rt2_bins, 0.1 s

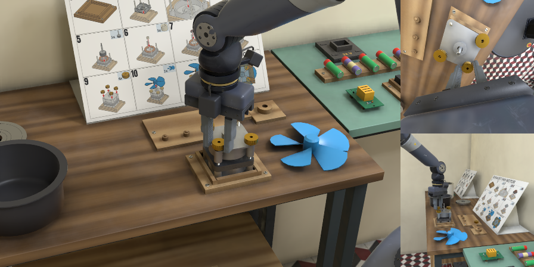R 495 -6 93, -1 -1 -100, -99 -14 1, 30. Base. Camera -61 797 772, 49 -66 -56, -80 -60 1

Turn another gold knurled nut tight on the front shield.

0 129 128 128 128 130 172 185 128 128 128
